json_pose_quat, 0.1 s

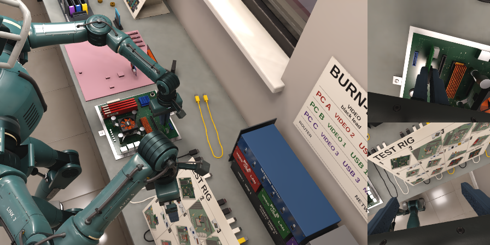R 443 -401 363, 18 -1 -98, -4 -100 0, 110. L 549 29 57, 0 0 -100, -98 -18 0, 6. Base. Camera 296 -757 1170, 23 55 -80, 96 -25 11
{"right": {"position": [0.443, -0.401, 0.363], "rotation": [0.003, 0.996, -0.017, 0.090], "gripper": 0.110}, "left": {"position": [0.549, 0.029, 0.057], "rotation": [0.000, 0.767, -0.641, -0.001], "gripper": 0.006}, "base": [0.000, 0.000, 0.000]}

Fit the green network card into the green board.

{"right": {"position": [0.446, -0.401, 0.362], "rotation": [0.003, 0.996, -0.017, 0.088]}, "left": {"position": [0.546, 0.033, 0.031], "rotation": [0.003, 0.767, -0.642, -0.010], "gripper": 0.000}}
